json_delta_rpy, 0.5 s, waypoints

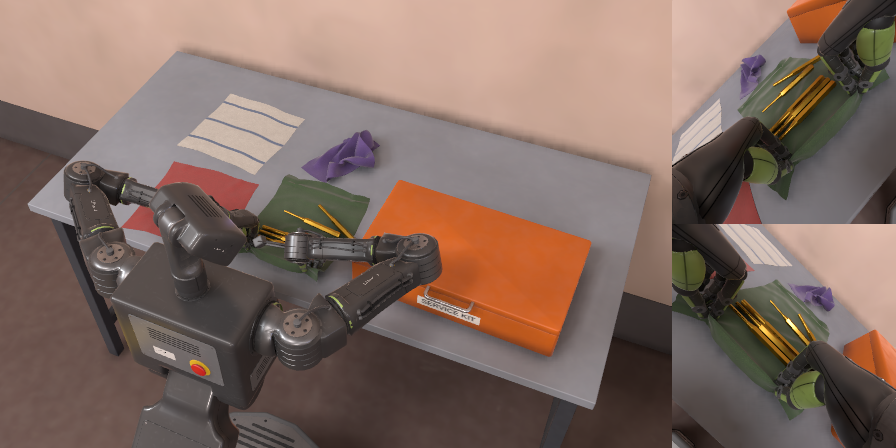R 407 -37 22, -1 4 -100, 98 21 0, 0, tips 13 38 125, 21 49 125, 5 52 126, -13 47 122, -27 49 110. L 411 127 21, -1 -5 -100, -95 30 -1, 0, tips 13 -41 124, 19 -53 126, 5 -52 126, -12 -48 121, -28 -49 110. Base. Camera -691 -660 1562, 61 29 -74, 41 -91 -2

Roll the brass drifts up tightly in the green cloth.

{"right": {"position": {"x": -8.0, "y": 7.1, "z": -1.1}, "thumb": {"thumb_x": 4.7, "thumb_y": 29.4, "thumb_z": -12.5}, "index": {"index_x": -1.3, "index_y": -16.5, "index_z": -7.1}, "middle": {"middle_x": 0.3, "middle_y": -8.3, "middle_z": -4.4}, "ring": {"ring_x": 0.1, "ring_y": 0.5, "ring_z": -0.1}, "little": {"little_x": 0.0, "little_y": 0.4, "little_z": 0.0}}, "left": {"position": {"x": -8.8, "y": 9.5, "z": -1.5}, "rotation": {"roll": 0.1, "pitch": 0.2, "yaw": 0.1}, "grip": 0.01, "thumb": {"thumb_x": 5.1, "thumb_y": -26.7, "thumb_z": -11.9}, "index": {"index_x": 0.5, "index_y": 19.1, "index_z": -7.9}, "middle": {"middle_x": 0.5, "middle_y": 8.1, "middle_z": -3.9}, "ring": {"ring_x": 0.0, "ring_y": -0.2, "ring_z": 0.4}, "little": {"little_x": 0.1, "little_y": 0.0, "little_z": 0.0}}}
